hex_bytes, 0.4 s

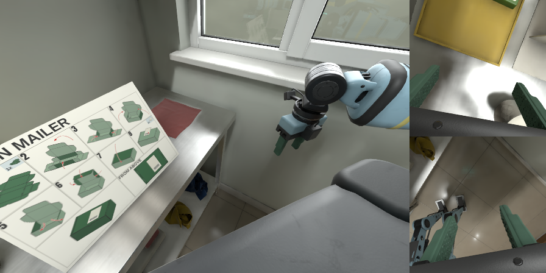R 254 369 320, -1 100 -1, 93 1 37, 60. L -580 365 149, 13 95 28, 91 -1 -41, 102. Base. Head -22 45. Camera 1393, 0 71 71, 100 0 0

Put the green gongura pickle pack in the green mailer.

800800800800800800745C377F59E476F962973122800800800800800
